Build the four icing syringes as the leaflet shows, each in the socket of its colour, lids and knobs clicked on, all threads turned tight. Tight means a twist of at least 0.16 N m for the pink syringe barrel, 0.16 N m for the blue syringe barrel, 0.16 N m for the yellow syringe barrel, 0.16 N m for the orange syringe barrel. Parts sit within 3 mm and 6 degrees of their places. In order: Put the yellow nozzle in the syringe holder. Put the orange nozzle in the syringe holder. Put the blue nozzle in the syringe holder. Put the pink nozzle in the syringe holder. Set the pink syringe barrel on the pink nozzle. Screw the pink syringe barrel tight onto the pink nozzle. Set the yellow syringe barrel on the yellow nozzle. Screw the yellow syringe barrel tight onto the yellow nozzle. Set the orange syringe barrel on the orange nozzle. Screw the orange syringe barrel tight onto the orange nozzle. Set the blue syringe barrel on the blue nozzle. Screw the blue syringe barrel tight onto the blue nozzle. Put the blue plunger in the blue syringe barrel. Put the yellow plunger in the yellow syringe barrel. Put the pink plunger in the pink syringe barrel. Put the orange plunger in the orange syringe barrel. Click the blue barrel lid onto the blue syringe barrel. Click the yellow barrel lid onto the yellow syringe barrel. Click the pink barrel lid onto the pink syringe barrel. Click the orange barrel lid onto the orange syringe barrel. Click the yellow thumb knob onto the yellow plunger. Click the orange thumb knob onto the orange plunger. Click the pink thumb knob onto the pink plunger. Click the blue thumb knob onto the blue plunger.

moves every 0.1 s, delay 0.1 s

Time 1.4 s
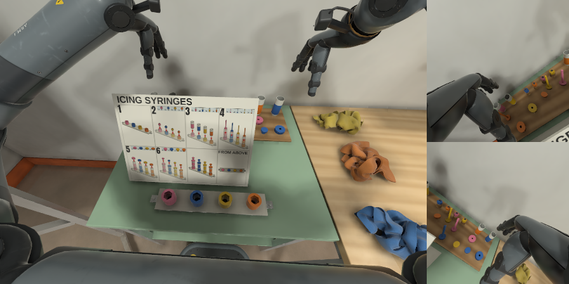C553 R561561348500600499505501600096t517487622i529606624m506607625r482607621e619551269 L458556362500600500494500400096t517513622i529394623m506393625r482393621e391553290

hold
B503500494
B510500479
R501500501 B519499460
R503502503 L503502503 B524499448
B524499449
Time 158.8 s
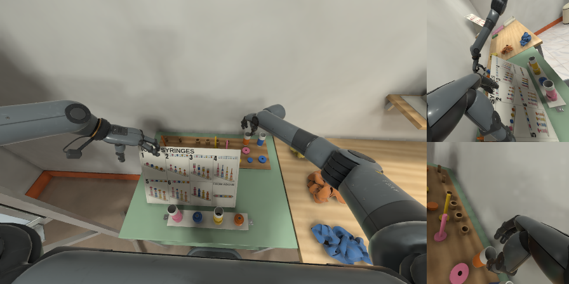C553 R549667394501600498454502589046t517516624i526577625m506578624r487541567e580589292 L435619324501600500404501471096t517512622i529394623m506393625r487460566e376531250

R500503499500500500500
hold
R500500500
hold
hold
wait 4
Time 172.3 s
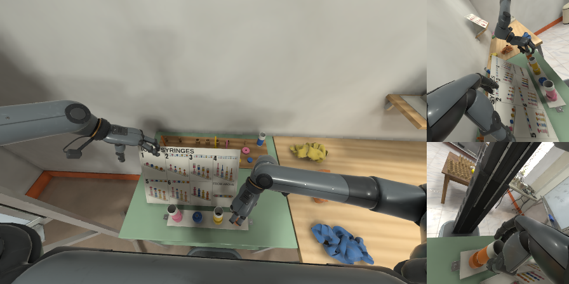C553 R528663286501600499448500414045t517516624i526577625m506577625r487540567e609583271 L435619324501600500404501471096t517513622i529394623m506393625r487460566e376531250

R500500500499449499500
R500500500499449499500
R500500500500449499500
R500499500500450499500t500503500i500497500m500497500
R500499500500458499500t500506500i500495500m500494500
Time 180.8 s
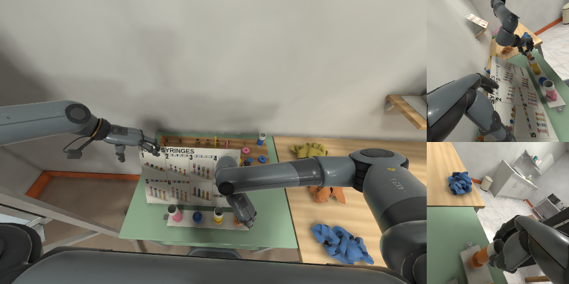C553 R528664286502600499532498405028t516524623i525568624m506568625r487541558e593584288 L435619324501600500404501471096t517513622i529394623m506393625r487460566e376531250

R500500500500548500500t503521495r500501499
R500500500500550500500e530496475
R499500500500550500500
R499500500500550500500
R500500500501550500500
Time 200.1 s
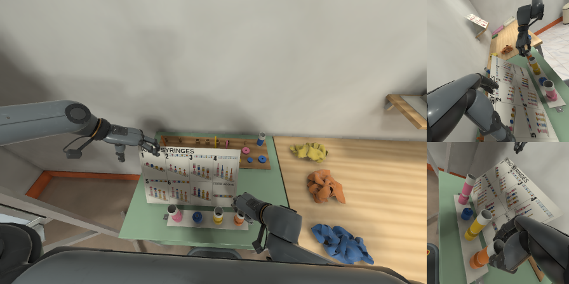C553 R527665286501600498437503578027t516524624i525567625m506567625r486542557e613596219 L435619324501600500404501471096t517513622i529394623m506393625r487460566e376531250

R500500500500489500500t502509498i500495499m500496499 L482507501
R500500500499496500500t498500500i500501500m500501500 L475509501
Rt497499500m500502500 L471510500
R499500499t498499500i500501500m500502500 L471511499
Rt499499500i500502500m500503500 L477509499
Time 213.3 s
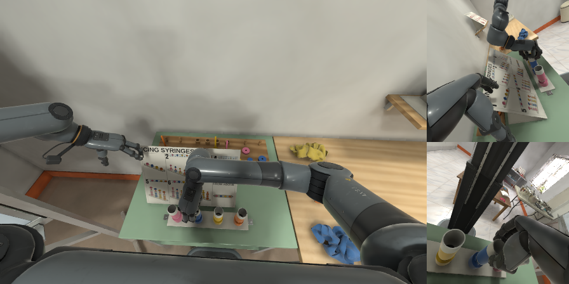C553 R483663288502600499461500408028t517524623i525569625m506568625r486543557e571598289 L417626324501600500404501471096t517513622i529394623m506393625r487460566e375531249

R500504500500502500500
R500504500500511500500e510501497
R501503500500523500500
R501503500500536500500
R501503500501545500500
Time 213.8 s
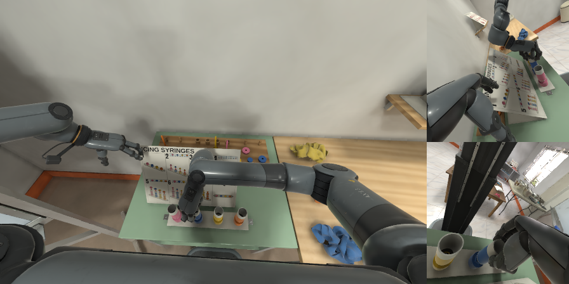C553 R483664288502600499434501425028t516523623i525568625m506568625r486543557e579599285 L417626324501600500404501471096t517513622i529394623m506393625r487460566e376531248

R501502500501548500500
R501502500501548501500t504520495e525522455
R500502500501548501500
R499502500500549500500
R499502500500549500500
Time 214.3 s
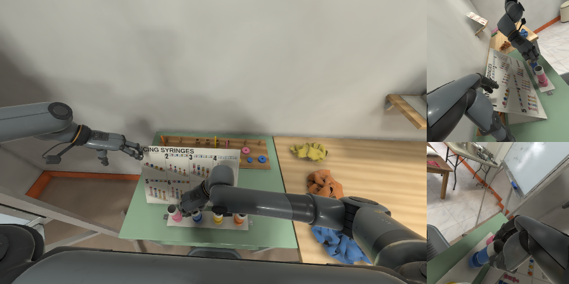C553 R482664288502600499400502496028t516523623i525568625m506567624r486543557e589612261 L417626324501600500404501471096t517513622i529394623m506393625r487460566e375531249

R500502500501549500500
R501502500502549500500
R500502500501549499500
R500502500501549499500
R500502501501549499500
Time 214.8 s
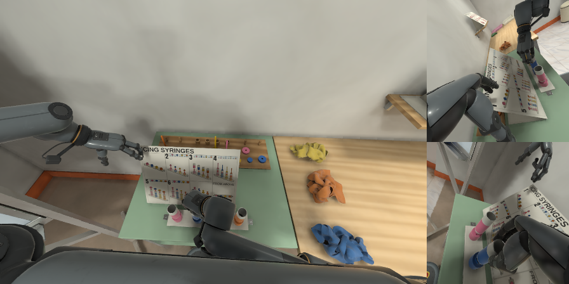C553 R482664288501600499443502582028t517523623i525568625m506567624r486543557e573624227 L417626325501600500404501471096t517513622i529394623m506393625r487460566e375531249

R501502500501549499500e451503462
R501502500501547499500
R500502500501540499500
R500502500500531499500t503516496i499492498m500493497
R501502500500517500500t501505499i500497499m500498499
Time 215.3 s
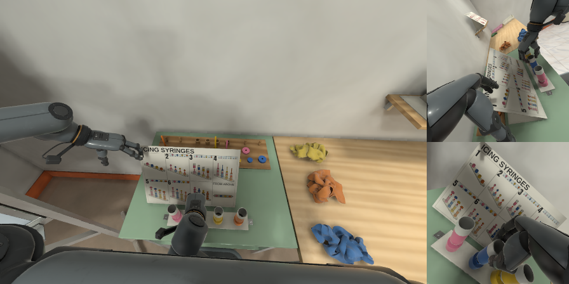C553 R482664289502600500512500599028t517523623i525568625m506567624r486543557e549624213 L417626325501600500404501471096t517513622i529394623m506393625r487460566e376531249

R501502500500506500500t500499500i500501500m500501500
Rt500499500m500501500
R501501500500499500500t500499500i500502500m500502500
R500500500500489500500t500498500i500503500m500503500
R499498500500476500500t500495500i501506500m500507500r500499501
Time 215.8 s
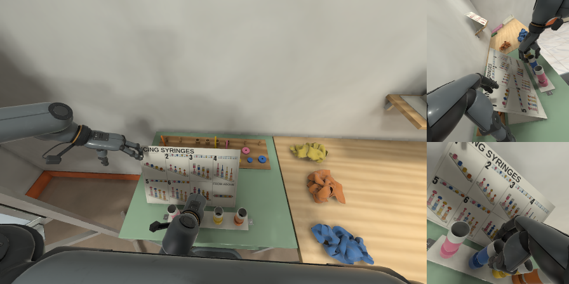C553 R482664288502600499515500599034t516520623i526571625m506570624r486543557e550624212 L417626324501600500404501471096t517513622i529394623m506393625r487460566e376531249

R500498500500463500500t501495500i501506500m500507500r500499505e540504515
R501499499499453500500t501497500r500499505
R501500500499449500500r500499505e552498535
R501500500500448500500r500499505
R500499500500448500500t500501500r500499504
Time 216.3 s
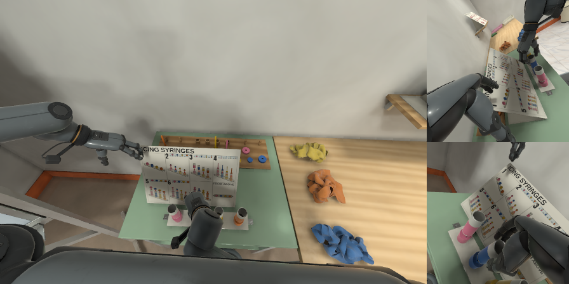C553 R482664288503600500443502582045t517516623i526577625m506577624r487541563e574624228 L417626325501600500404501471096t517513622i529394623m506393625r487460566e375531249

R499499500499448501500r500499503
R500499500498448501500
R501500500498448500500
R501499500499448500500
R500499501499448500500e494466565
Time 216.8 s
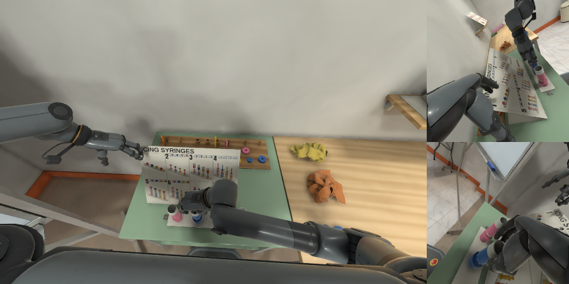C553 R482664288503600501401503489044t517517623i526577625m506577624r487540567e589609265 L417626324501600500404501471096t517513622i529394623m506393625r487460566e375531248

R500499501498448500500
R499499499498448500500
R500499499499448499500e463482538
R500499500499447499500
R500499500498448499500
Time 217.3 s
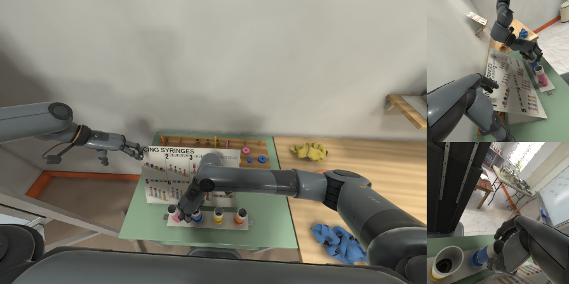C553 R483664288502600501454501411044t517517623i526577625m506577624r487540567e573597289 L417626324501600500404501471096t517513622i529394623m506393625r487460566e376531248

R500499500499448499500
R500499500499448499500
R501500499499447499500
R501500499500448499500
R500499500500449499500t500502500i500497500m500498500e462482508
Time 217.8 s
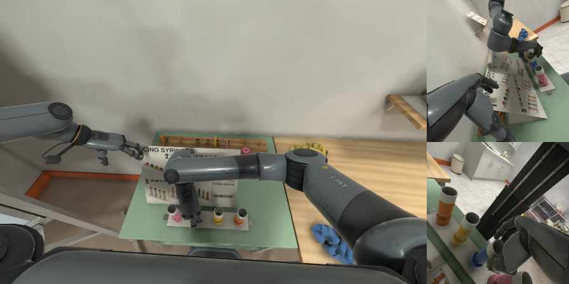C553 R484664289501600499540499408044t517517623i526577625m506577624r487540567e550590297 L417626324501600500404501471096t517513622i529394623m506393625r487460566e376531248

R500499500500458499500t500505500i500495500m500496500
R500500501500469499500m500496500e479483505
R500500500500483500500t500504500i500495500m500496500
Rt500503500i500495500m500496500
Rt500503500i500495500m500496500
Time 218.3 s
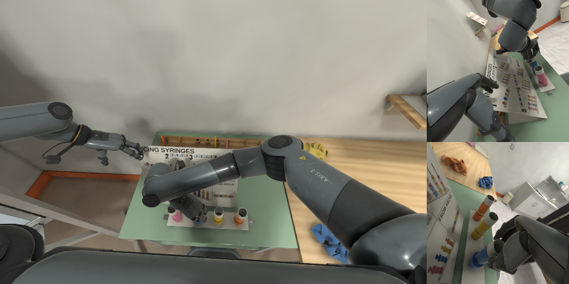C553 R484663289502600499584498445034t517522623i526571625m506572624r487540567e541583299 L417626324501600500404501471096t517513622i529394623m506393625r487460566e376531249

Rt500499500i500501500m500496500
Ri500501500m500496500
R500500500t500501500i500498500m500501500
Rt500510498i500494499m500498499r500500499
Rt501516497i499492498m500496498r500500497
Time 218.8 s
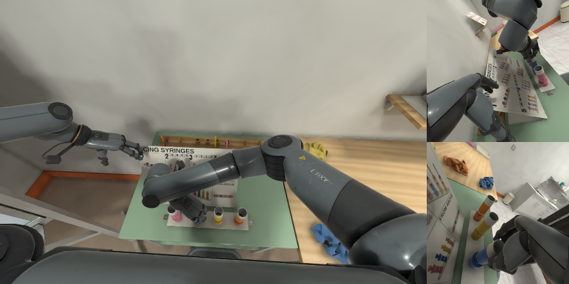C553 R484663289502600499583498445032t517521624i526569625m506569624r487540567e541583299 L417626324501600500404501471096t517513622i529394623m506393625r487460566e376531249

Rm500494498
Rt502514497i499492498m500493498r500500497
Rt502514497r500500497
R500500500501505500500r500500497
R500500500501516500500r500500497
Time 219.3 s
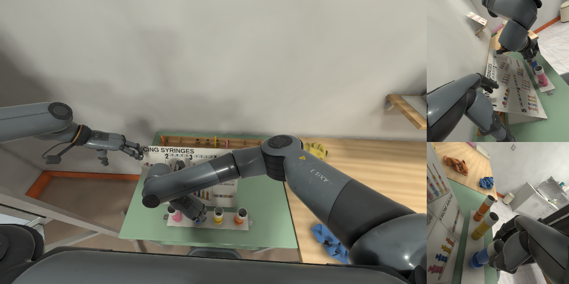C553 R484663289502600499583498444029t517523623i525568625m506568624r487540562e541584299 L417626324501600500404501471096t517513622i529394623m506393625r487460566e376531249

R500500500500529500500
R500500500500542500500t502515497r500501497e525508499
R500500500500549500500
R500500499500551500500t502517496i499491498m500493498
R500500499500552501500t503519495i499490497m500492497r500501499
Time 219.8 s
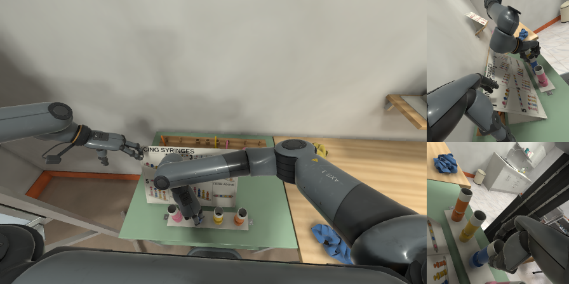C553 R483664289503600500528499404029t516523623i525568625m506568624r487541558e555589298 L417626324501600500404501471096t517513622i529394623m506393625r487460566e376531249

R500500499500552501500e548509489
R500500500500552501500r500501499
R500500500501552501500r500501499
R500500500501552501500
R500500499500552501500
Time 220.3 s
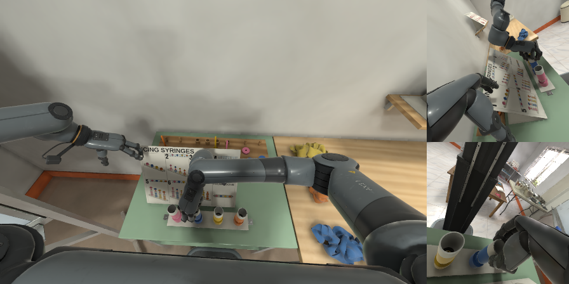C553 R483664289503600500436502424028t516524623i525568624m506568624r486543556e580594288 L417626324501600500404501471096t517513622i529394623m506393625r487460566e375531249

R500500499500552501500
R499500499501552501500e525530450
R499500499501551501500
R499500499501552501500
R499500500502552500500
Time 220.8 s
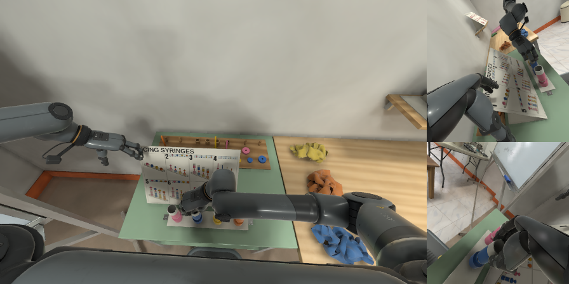C553 R482665288502600498402503520028t516524623i525568624m506568624r486543556e590611261 L417626324501600500404501471096t517513622i529394623m506393625r487460566e375531249

R499500500502552500500
R499500500502553500500
R499500500502553499500e455523441
R499499500501552499500
R500499501501552499500
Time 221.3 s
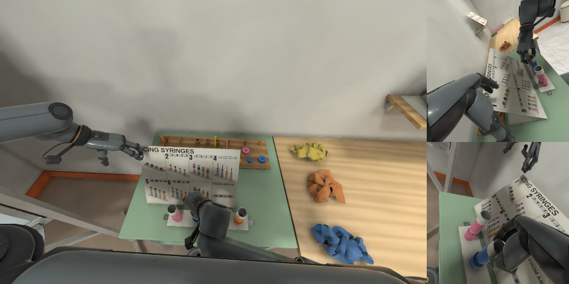C553 R482664288501600498463502593028t516524623i525568624m506568624r486543556e571625227 L417626325501600500404501471096t517513622i529394623m506393625r487460566e375531249

R500499501502548499500e449504473
R499499500502538499500
R499499500501525499500t502511498i500494499m500495499
R500499500500512499500t500501500i500499500m500499500
Rt500499500i500501500m500501500
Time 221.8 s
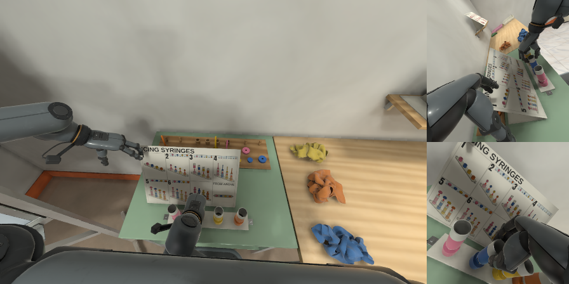C553 R482664288502600499522500598030t516523624i525568625m506568624r486543556e552625218 L417626324501600500404501471096t517513622i529394623m506393625r487460566e376531249

Rt500499500i500501500m500502500
R500500500500495500500t500499500i500502500m500502500
R500500500500484500500t500498500i500503500m500502500
R500500500500471500500t501494500i501507500m500506500r500499503
R500500500500458500500t501495500m500506500r500498506e546499521
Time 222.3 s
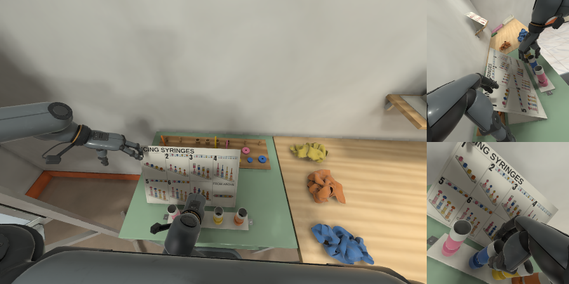C553 R482664288502600499505501600035t516520624i526572625m506571624r486543556e559626221 L417626324501600500404501471096t517513622i529394623m506393625r487460566e376531249

R500500499500451500500t500497500r500498507
R501499499499448500500r500499506e552489541
R500499500499448501500r500500504
R500499500499448501500r500500503
R500500500499448500500t500501500
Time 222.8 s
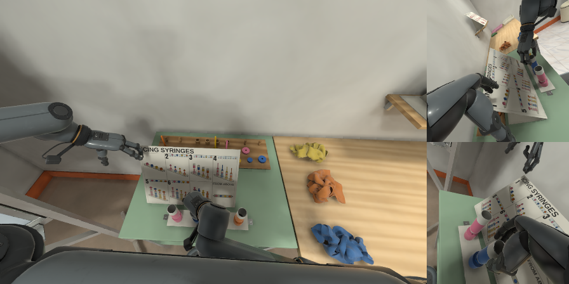C553 R482665288503600500423502564045t516516624i526577625m506577624r487541565e584619244 L417626324501600500404501471096t517513622i529394623m506393625r487460566e375531249

R500500500499448500500
R501499500498448500500
R501499500498448500500
R501499500498448500500e485460561
R500499500498448500500
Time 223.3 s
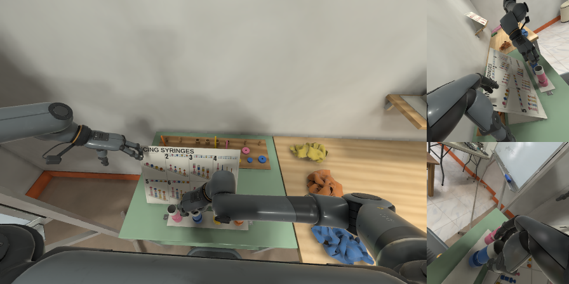C553 R483665288503600501404503472044t516517624i526577625m506577624r487540567e588598281 L417626324501600500404501471096t517513622i529394623m506393625r487460566e375531248

R499499499498448500500
R500499499499448500500
R500499499499448499500
R500499499499448499500
R500499499499448499500
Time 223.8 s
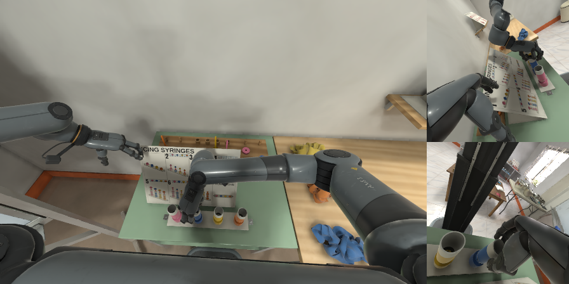C553 R483664289502600501469501405044t516517624i526577625m506577624r487540567e566589297 L417626324501600500404501471096t517513622i529394623m506393625r487460566e375531248

R500499499499447499500
R501500500499447499500
R501500500500448499500
R500499500500453499500t500505500i500495500m500495500
R500499500500462499500
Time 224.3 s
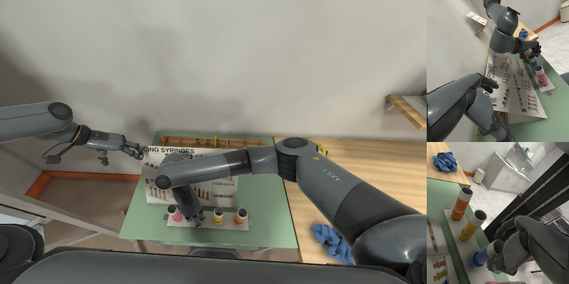C553 R484664289501600499561499421044t516517624i526577625m506576624r487540567e544584299 L417626324501600500404501471096t517513622i529394623m506393625r487460566e376531248

R500500500500474499500t500505500i500495500m500496500
R500500500500488500500t500504500i500495500m500496500
Rt500504500i500495500m500496500
Rt500501500i500495500m500496500
Ri500499500m500501500
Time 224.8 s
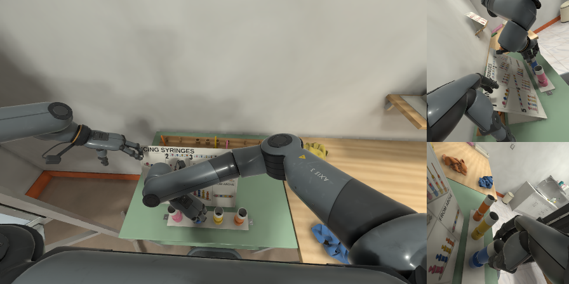C553 R484663290502600499583498444031t516522624i526569625m506569624r487540567e540583299 L417626324501600500404501471096t517513622i529394623m506393625r487460566e376531249

Rt501509498i500497499m500498499r500500499
Rt502517496i500494498m500495498r500500497
Rt502521494i499490497m500491497
Rt502519495r500500497
Ri499489497m500491497r500500497
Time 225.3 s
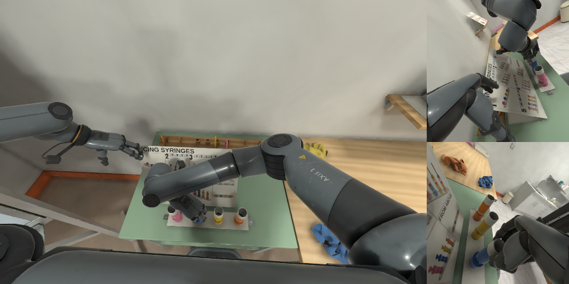C553 R484663290502600499582498443028t516525623i526569624m506569624r487541563e540583299 L417626324501600500404501471096t517513622i529394623m506393625r487460566e376531249

Rr500500497
Rr500500497
R500500499500507500500
R500500499500519500500r500501497e508501501
R501500500501532500500
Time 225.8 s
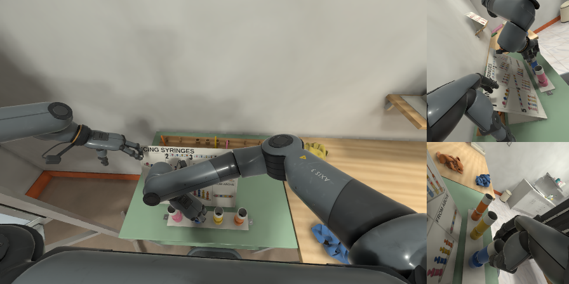C553 R484664289502600499574498433028t516525623i526569624m506569624r487541559e542583300 L417626324501600500404501471096t517513622i529394623m506393625r487460566e376531249

R501500501501543500500
R501500500500550500500r500501499
R500500500500552500500
R500500500500552500500e545509493
R500500500500551501500
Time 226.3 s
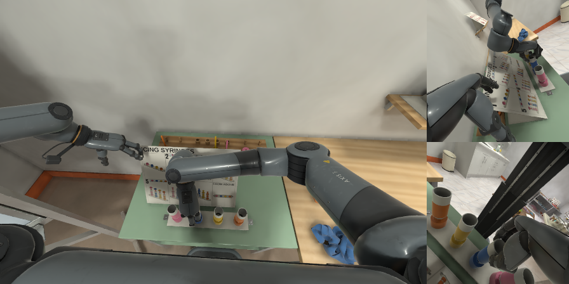C553 R483664289503600500493500400028t516525623i526569624m506569624r486542557e561589297 L417626324501600500404501471096t517513622i529394623m506393625r487460566e375531248

R500500500500551501500
R500500500501552501500
R500500499501552501500
R500500499501552501500
R499500499501552501500
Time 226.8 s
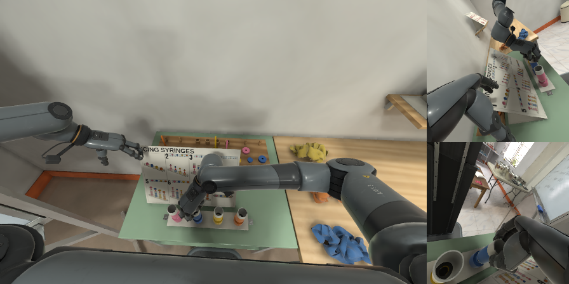C553 R483664289503600499414503450028t516525623i526569624m506569624r486542557e585594286 L417626324501600500404501471096t517513622i529394623m506393625r487460566e375531248

R499500499501552501500e524533448
R499500500501551501500
R499500500501551501500
R499500500502552500500
R499500500502552500500
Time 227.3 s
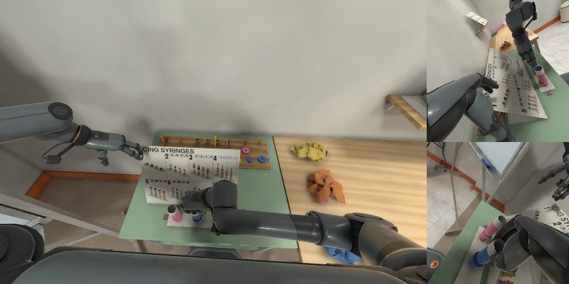C553 R482665288502600498410503543028t516525623i526569624m506569624r486542557e588615253 L417626324501600500404501471096t517513622i529394623m506393625r487460566e375531249

R499500500502552500500
R500500500502552499500e455522443
R500500500502553499500
R500500501501553499500e446510463
R500499501501546499500
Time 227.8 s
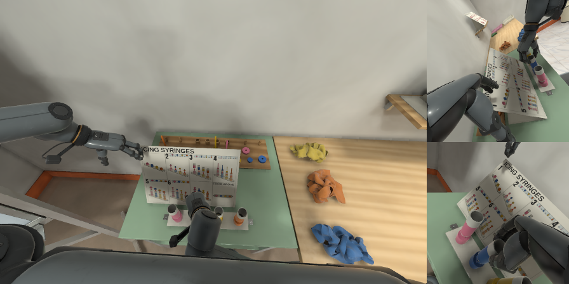C553 R482664288501600498495502600028t516525623i526569624m506569624r486542557e565626225 L417626325501600500404501471096t517513622i529394623m506393625r487460566e376531249

R500499500501535499500i499490498
R500499500501522499500t502509498i500495499m500496499
Rt500499500i500500499m500499500
Ri500501500m500501500
R500500500500500500500t500499500i500502500m500502500
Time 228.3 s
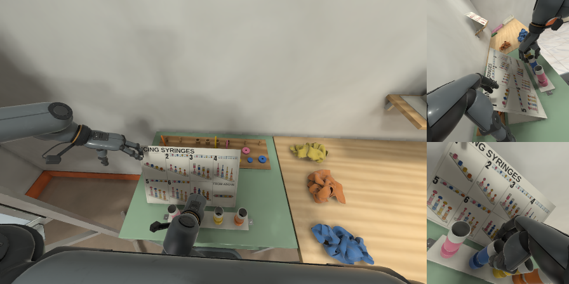C553 R482664288502600499521500598031t516522623i526570624m506569624r486542557e553626220 L417626324501600500404501471096t517513622i529394623m506393625r487460566e376531249

R500500500500493500500t500499500i500502500m500503500
R499500500500482500500t500497500i500503500m500503500
R500500500500469500500t501494500i501506500m500505500r500499504e535500515
R501500500500457500500t501495500r500498506
R501500500500450500500m500503500r500498506
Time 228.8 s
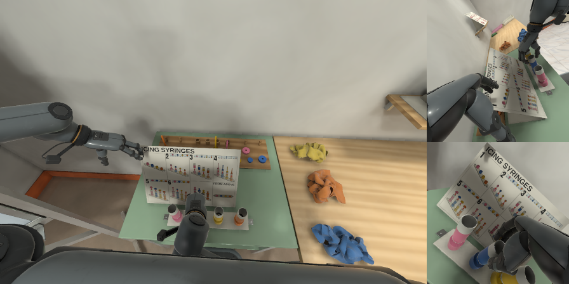C553 R482665288502600500477501597042t516517623i526576624m506575624r487541561e567625226 L417626325501600500404501471096t517513622i529394623m506393625r487460566e376531249

R501499500499449500500t500499500r500499505e549487542
R500499500499449500500r500500504
R499499499499448500500
R500499499499448501500
R501499500499449501500
